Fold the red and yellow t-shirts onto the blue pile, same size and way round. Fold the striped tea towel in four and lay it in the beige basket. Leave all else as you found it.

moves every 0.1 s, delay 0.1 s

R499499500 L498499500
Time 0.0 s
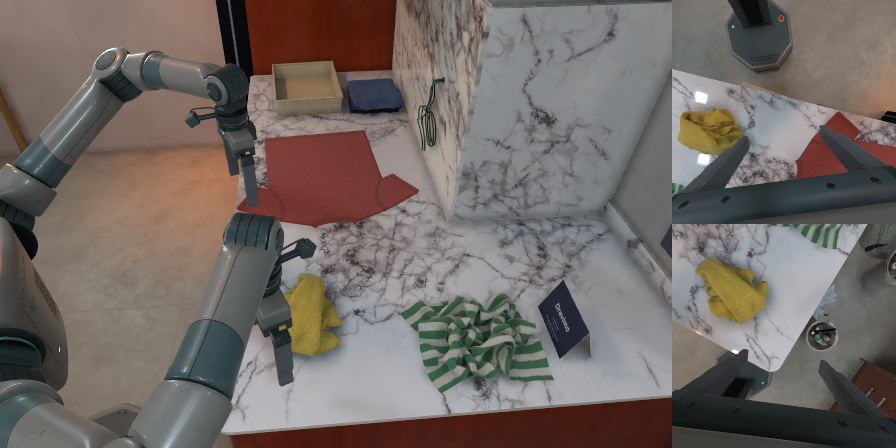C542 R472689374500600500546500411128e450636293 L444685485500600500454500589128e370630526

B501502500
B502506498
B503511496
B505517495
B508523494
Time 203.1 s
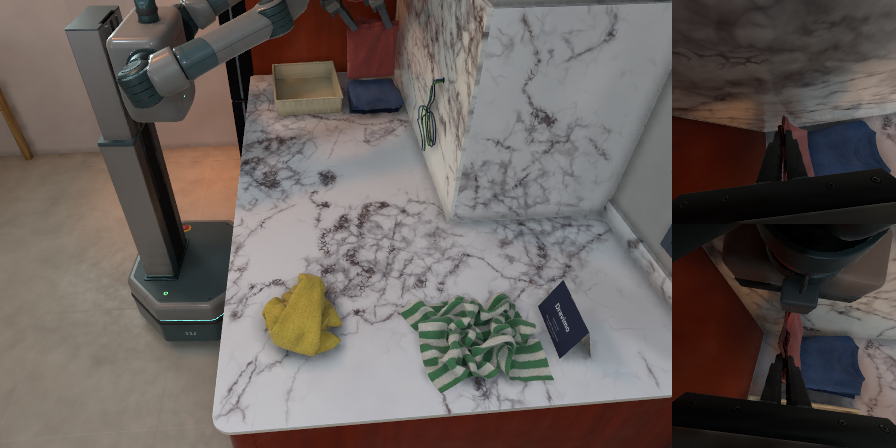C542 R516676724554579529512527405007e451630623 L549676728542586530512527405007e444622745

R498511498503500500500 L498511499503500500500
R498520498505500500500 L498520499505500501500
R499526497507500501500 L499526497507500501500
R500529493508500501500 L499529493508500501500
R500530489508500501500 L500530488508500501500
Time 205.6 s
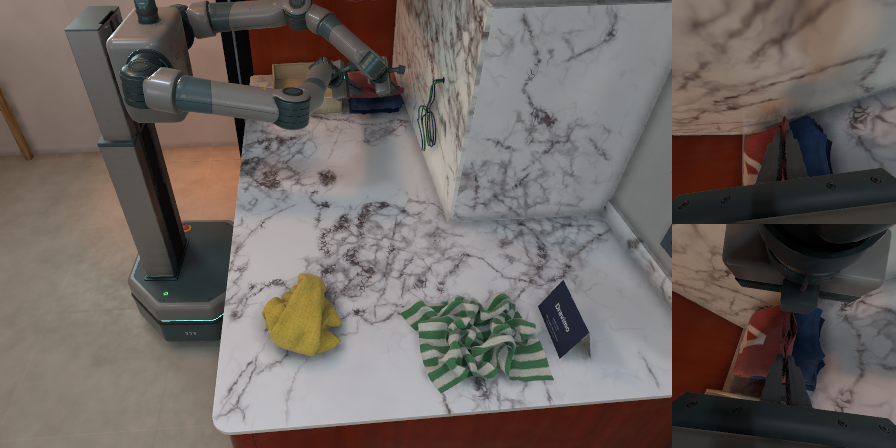C542 R521723681550559563509569428007e466672557 L554723686537564567509569428007e465652691

R500507491 L499508491503501500500
hold
hold
L499499500
hold
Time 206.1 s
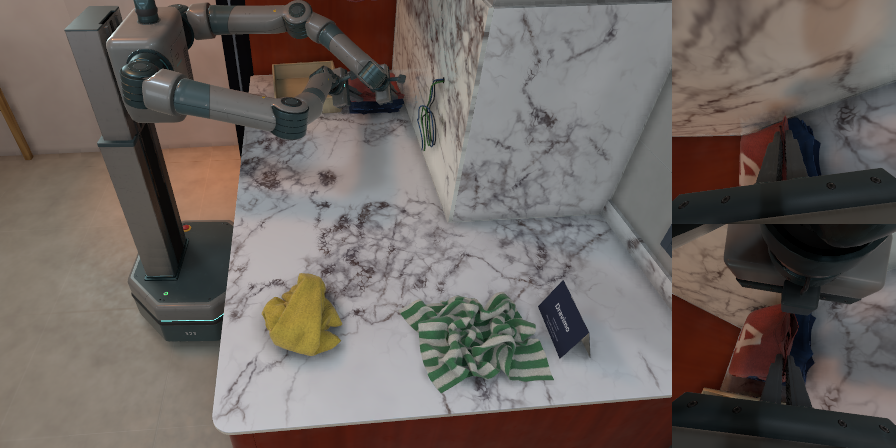C542 R521725679550558564509571430007e465675554 L554725683538562568508571430007e465654687

hold
hold
hold
R499499502 L499500502
hold
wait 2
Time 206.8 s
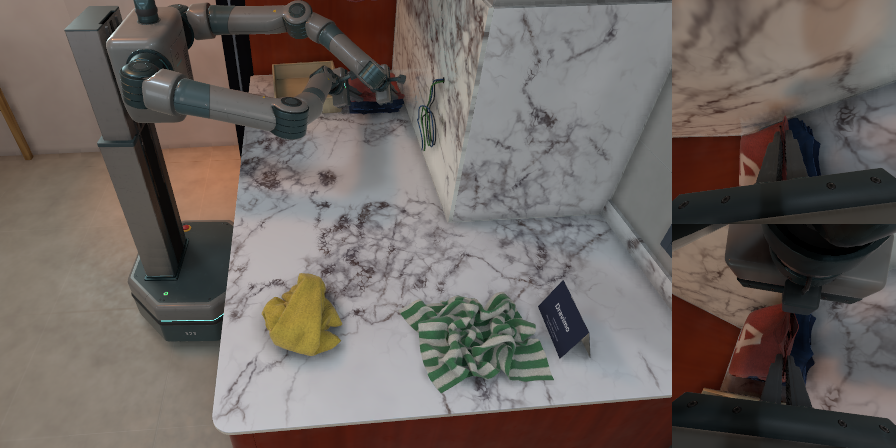C542 R521725679550558564509571430007e465675555 L554725683538563568508571430007e465654687

R498499499500500500519 L498498500499499500519
R497497498 L498497498
R495495496e500495497 L496494496
R494494494e499495493 L495492493
R492491491e499493491 L493490491
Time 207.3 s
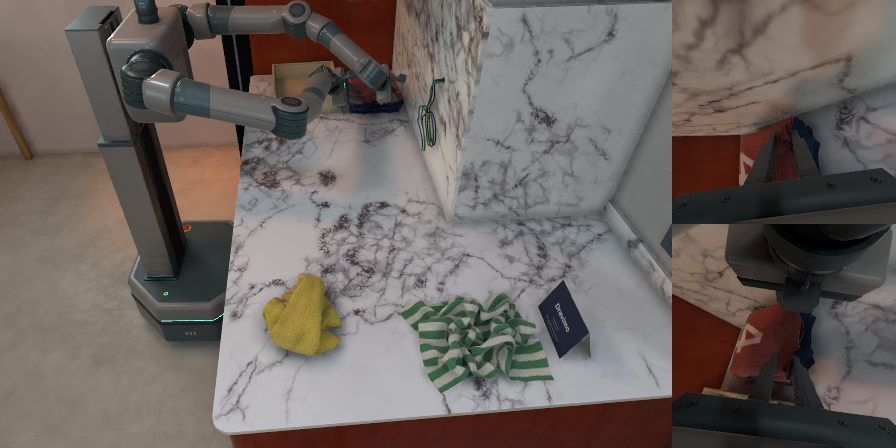C542 R520724678550558564509571430026e465674553 L553724682537563568509571430026e465653687

R491490490 L492489489
R490489489 L492488487
R489488488 L491486485
R488487486 L490485483
R487485484 L489483483e497490489
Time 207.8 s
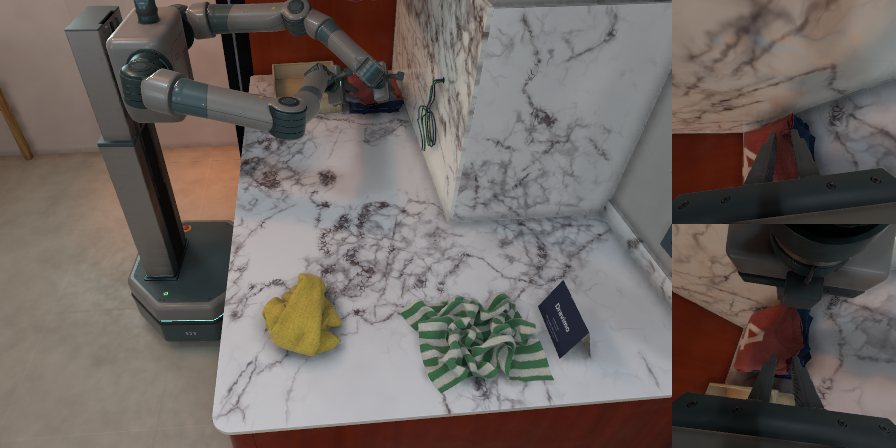C542 R516719673550558564509571430026e464671547 L551719676537563568509571430026e464650685

R485482483495499501500 L488481488495500501500
R484479482490499503500 L487479494489500502500
R482475481484498505500 L486476499483499503500
R482472479480498506500e500433507 L485473502479499503500
R481466477478497506500e497428510 L484470503477499503500
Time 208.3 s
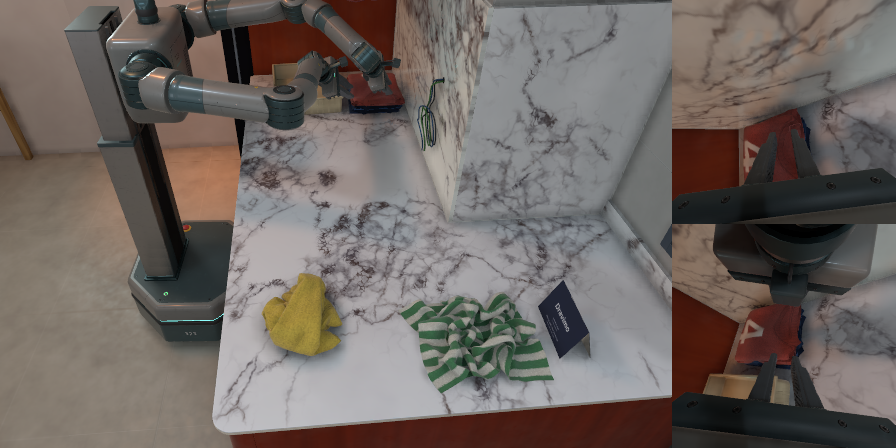C542 R510710665546569556507560420026e464655544 L546710673535574557508558419026e463640694

R480462474477497506500 L483466504477499504500
R478458472477497507500 L481463505476499504500
R477456471477498507500 L481462507477499504500
R479460474481498506500 L483466508480499503500e488485543
R483467480485498504500 L487473508485499503500e490489531
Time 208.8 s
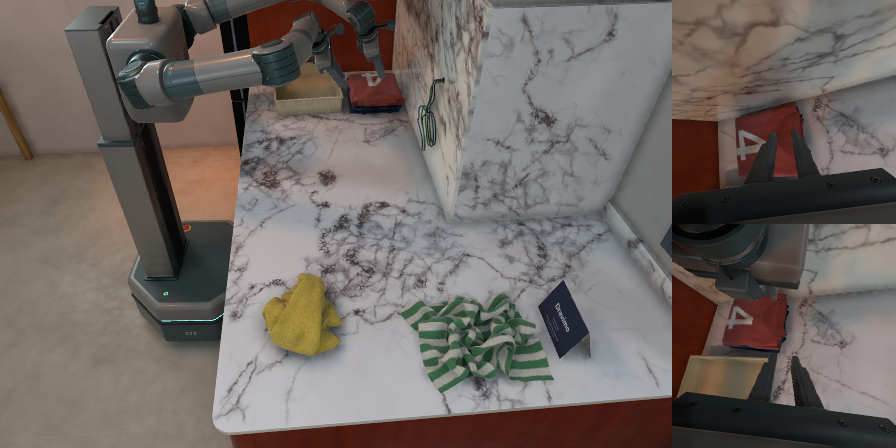C542 R502693653538587532507532406026e460628548 L538695675531590529507529404026e458630717

R490480487491499503500 L492482505491499502500
R495490493
R498497497498500501500
L499499499
hold
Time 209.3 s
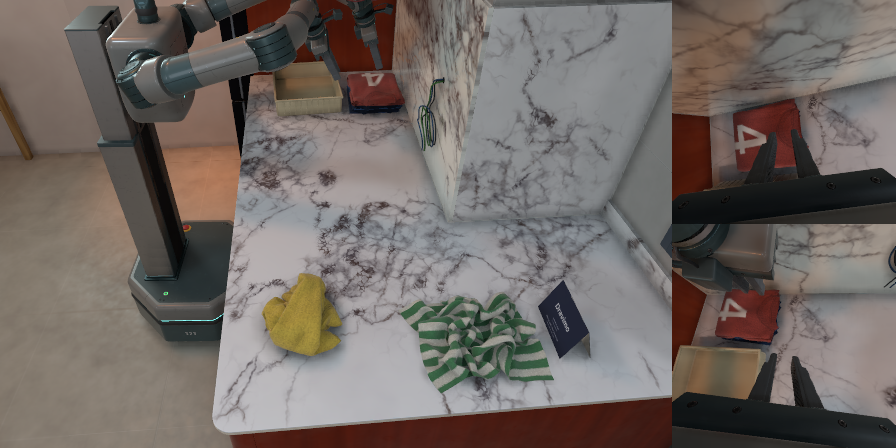C542 R499689650536590525507524403026e459623550 L537691676529593522507521403026e456627722

hold
hold
R498500493499497500540 L494500498499497500540
R497502484497492500540 L489501495498493500540
R494504472496487501540 L481503492496487500540
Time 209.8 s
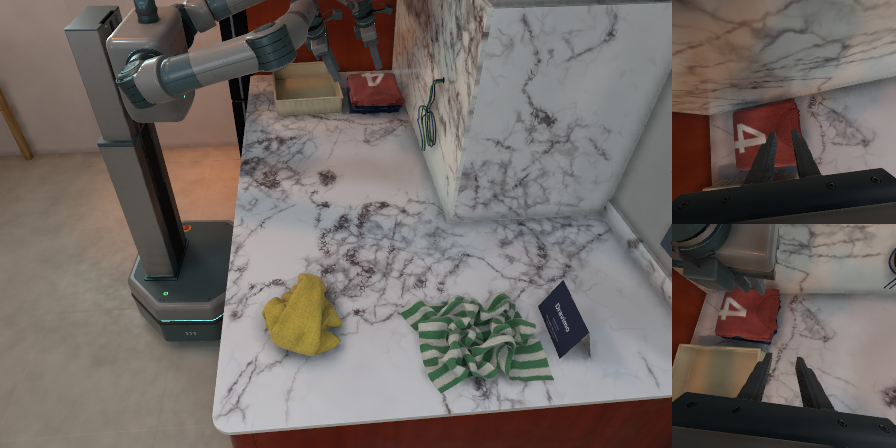C542 R499689648535590525510523403067e458623548 L535692676529593522510520403058e456627722

R492505463495482501524 L475503489495482501532
R491505458494480501500e490510463 L472504487494480501500
R491505456493479501500e489509464 L471504487494479501500
R491506457493479501500e489510466 L471505487495479501500
R491506457493479502500e489511468 L470504488495478502500
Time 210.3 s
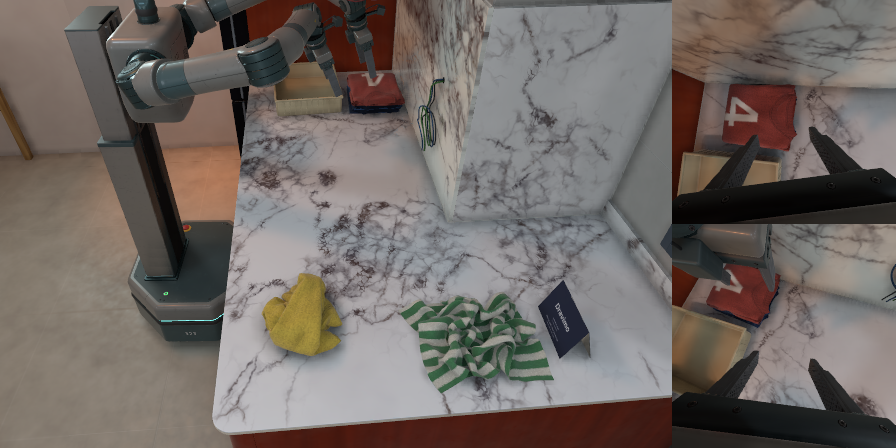C542 R496691631526593526537515409091e454627532 L524694671522595522537513408090e456627722

R491506457493479502500 L471505488494478502500
R491506457493479502500 L471505488494479502500
R491506457492478501500 L471505488494479501500
R491506457492478501500 L470504488494479501500e500500500
R490506457492479501500 L470504488494478501500e499498501
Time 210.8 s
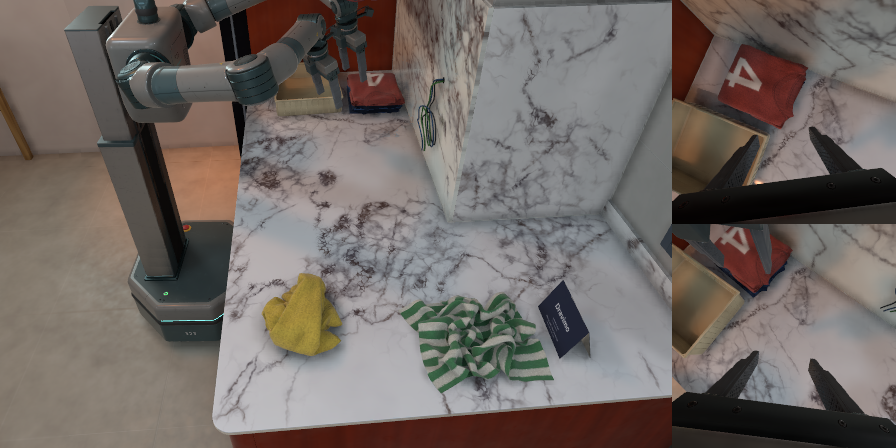C542 R493694612517596523565507424091e448631518 L512696665514597519565506424090e456628723

R490505457493479502500 L471504488494478501500
R490505457493479502500 L471504488494479502500
R491506457493479502500 L471505488494479502500
R491506457493479501500e487505482 L471505488494479502500
R491506457493479501500 L471505488494479501500
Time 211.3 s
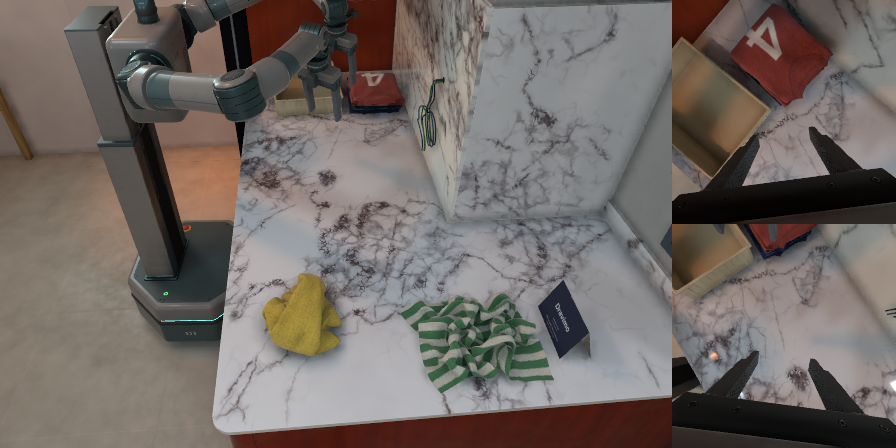C542 R490697593508598517585502448091e442635508 L500698660507599514585502448090e455627725

R491505457492478501500 L470504488494479501500
R491506457492478501500 L470504489494479501500
R491506458492479501500 L471504489494479502500
R491506458493479501500 L471505488494478502500
R491505458493479501500 L471505488494478502500e498500505
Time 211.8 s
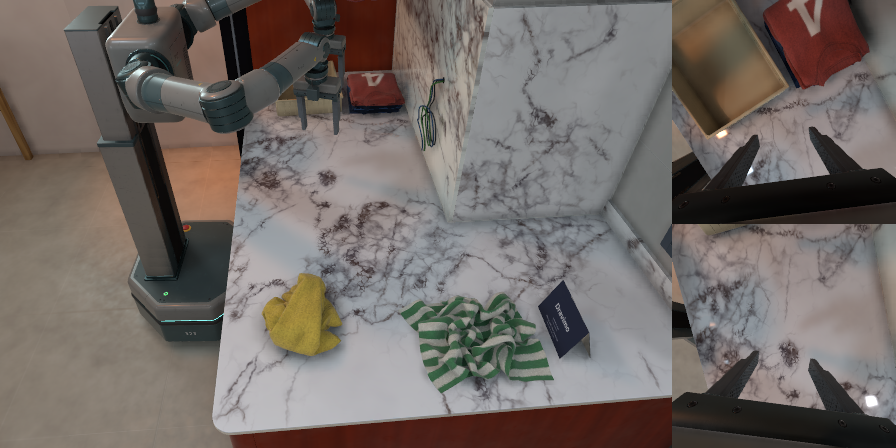C542 R486700575503600509597499478091e435638500 L488701654502600507597499478090e454628728

R491505458493479501500 L471505488494479501500
R492504464493482501500e489501490 L475503491495483501500
R493503473495486501500 L480502493496487501500
R496501485496492501500 L488501496498492501500
L494501499499496501500
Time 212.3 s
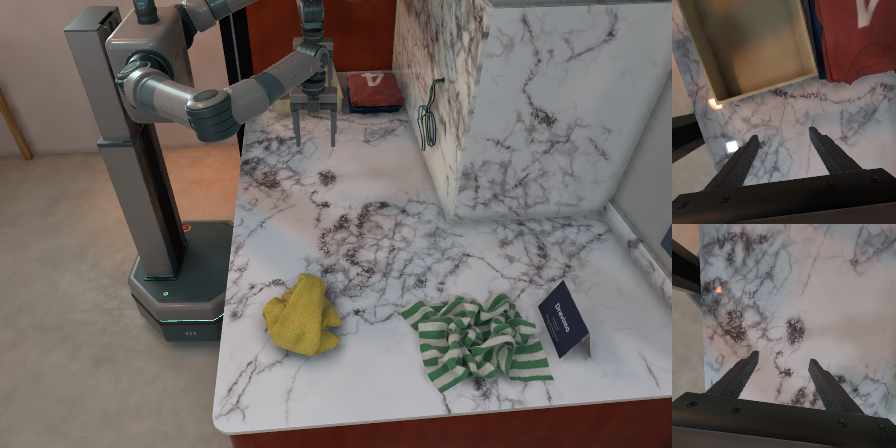C542 R484702560500600501600500502091e430639494 L479702650500600501600500502090e453627730

hold
hold
hold
hold
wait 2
B500497500
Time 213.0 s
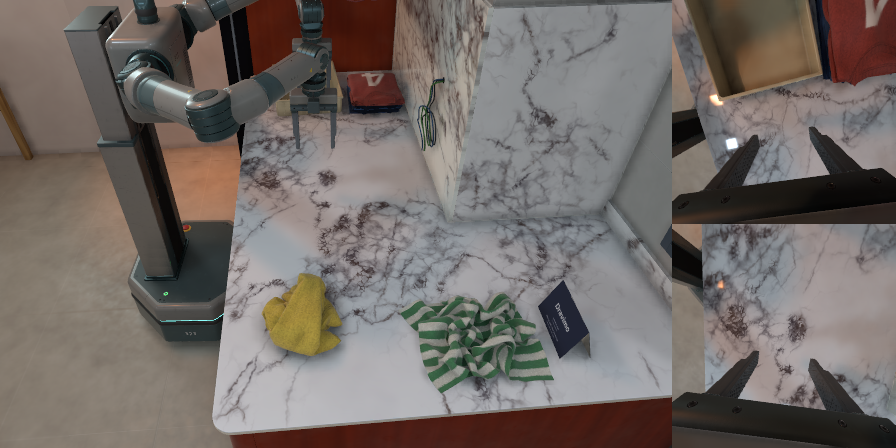C542 R484702560500600500600500503091e430639494 L479703649500600500600500503090e453627730

B499491500
B499484501
B499477501
L499498498 B498471500
R499500498 B498465500
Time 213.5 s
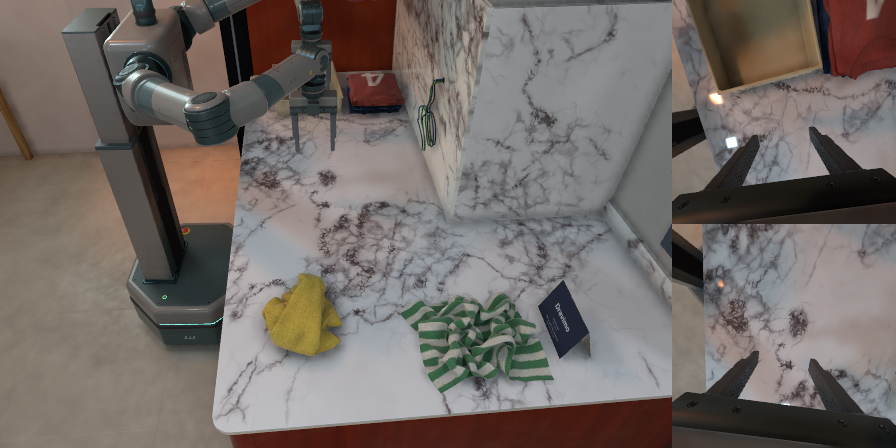C542 R484702553500600500600500503091e430639485 L478703642500600500600500503090e452627721

B498459501
B497454502
B496449501
B496445501
B497441501
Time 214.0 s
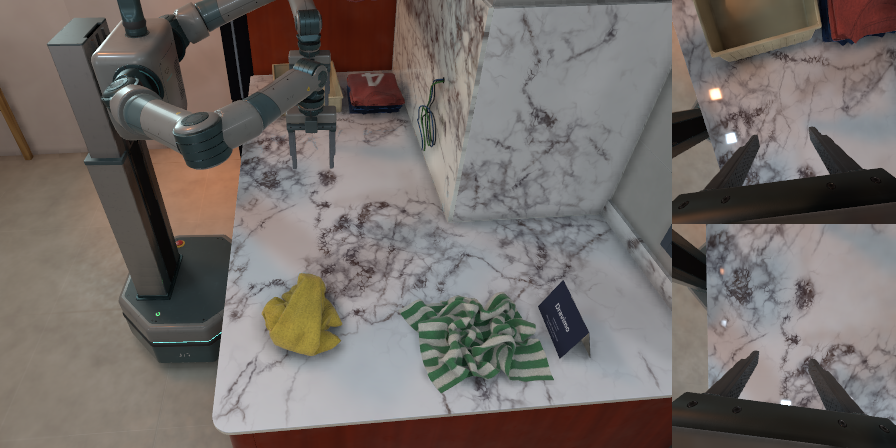C542 R483702528500600500600500503091e429639459 L478702618499600500600501503090e451627695

B497437501
B496434502
B496432502
B496430501
B495428501
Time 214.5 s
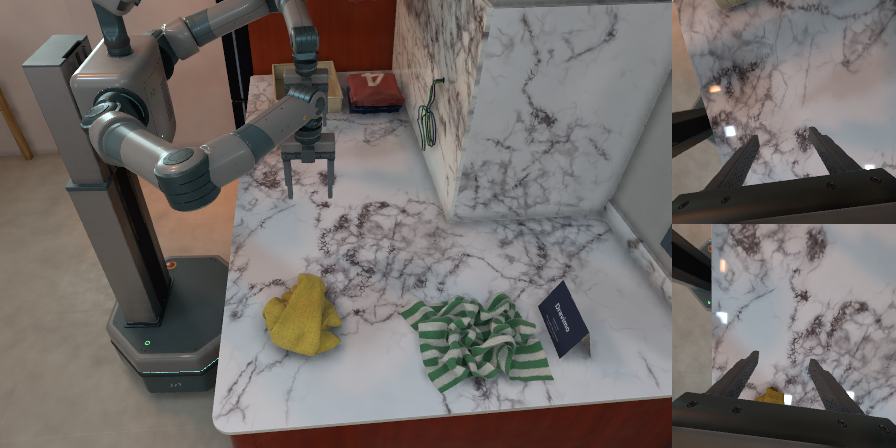C542 R483702494500600500600500504091e429639423 L477702583499600500600500504090e450627660

B495428502
B496428502
B496429501
B496430502
B496432502
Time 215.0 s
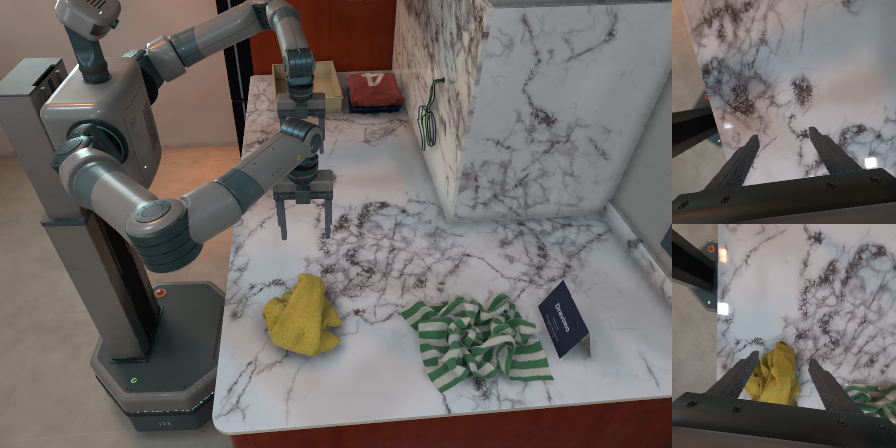C542 R482703455500600500600500504091e429639385 L476702545499600500600500504090e448627621

B496434501
B496438501
B496441501
B496445501
B497450501
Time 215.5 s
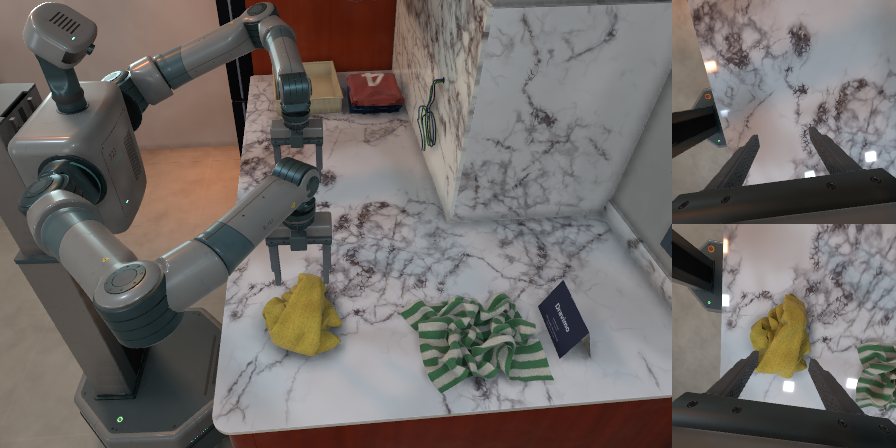C542 R482702421500600500600500505091e429639352 L475702511500600500600500505090e447627589

B497455501
B498460501
B498466501
B498472501
B498478501
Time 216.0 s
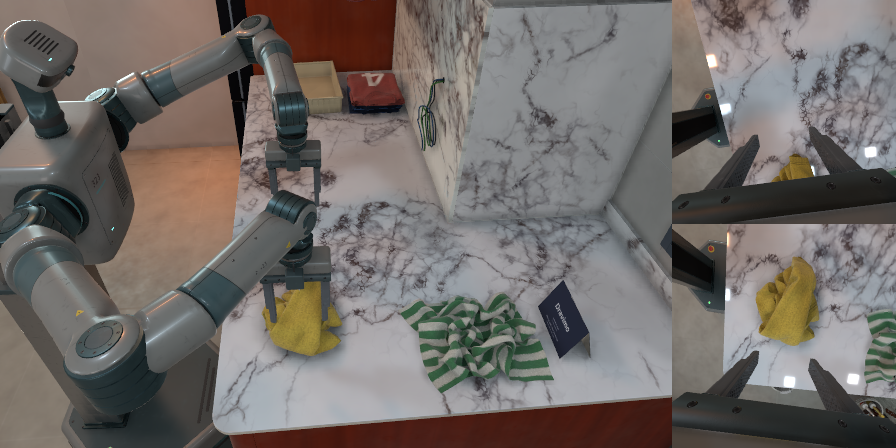C542 R482703400500600500600500505091e430639332 L475702489499600500600501505090e446627569

B499484500
B500491500
hold
hold
hold
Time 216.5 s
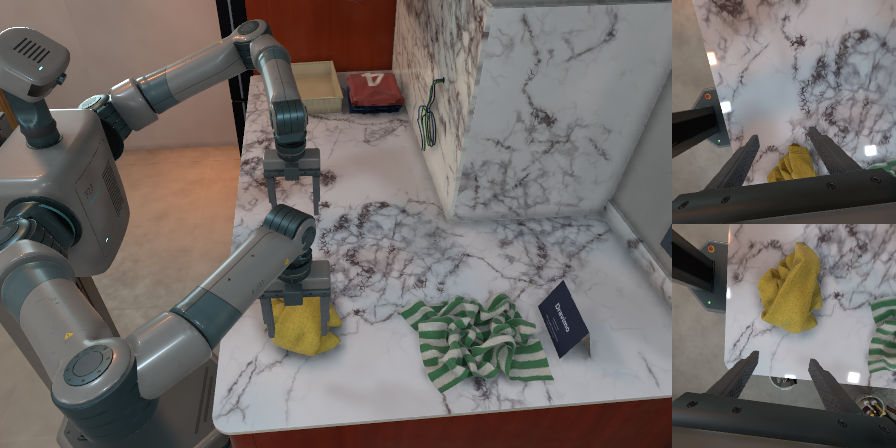C542 R482703394500600500600500505091e430639327 L475702484500600500600500505090e446627564

hold
hold
hold
hold
hold
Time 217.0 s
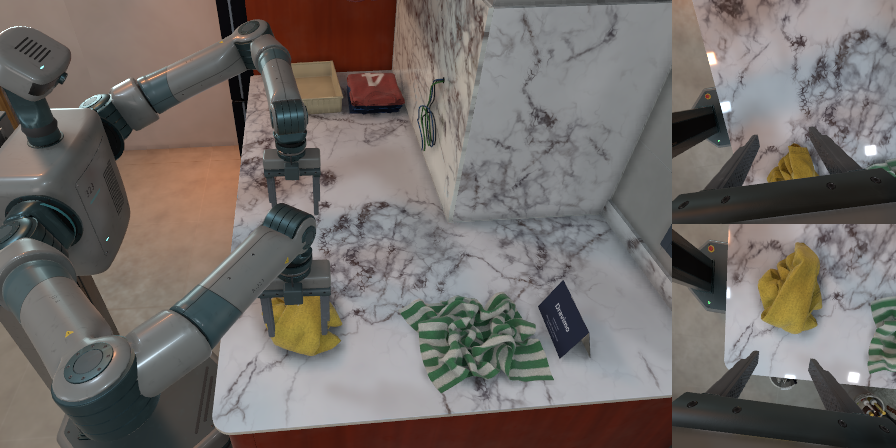C542 R482702394500600500600500505091e430639327 L475702484500600500600500505090e447627564

L500505496500501499460
L501512489500502499460
L502521480500504499460
L503528474500506498489
L504532470500507497500
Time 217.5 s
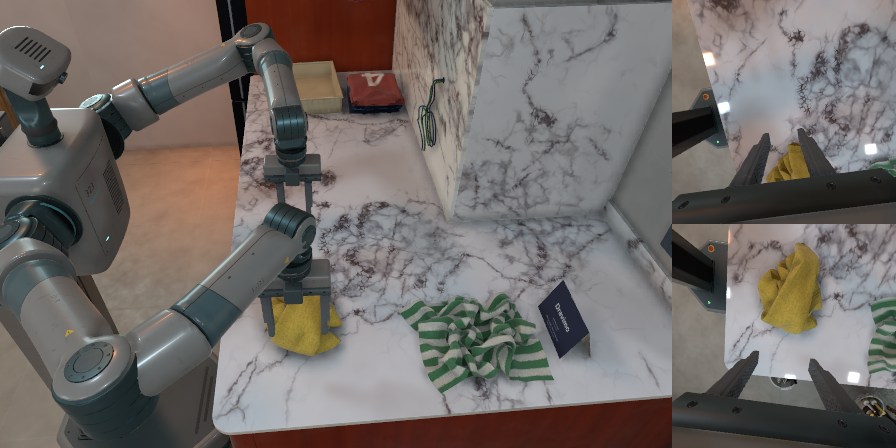C542 R482702394500600500600500505091e430639327 L475707479500600500600500502044e450630559

L504534469500507497500
L504534469500507497500e513519469
L504533470500506497500e512520469
L503528474499505498500e509516475
L502521480499504498500e507515480
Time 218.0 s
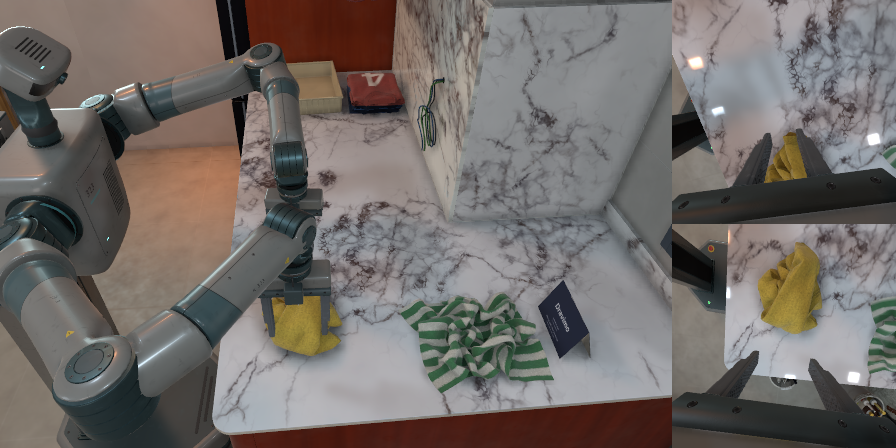C542 R482702394500600500600500505091e430639327 L478722466504600501600496492044e455638546

L501512489
L500505496
hold
hold
hold
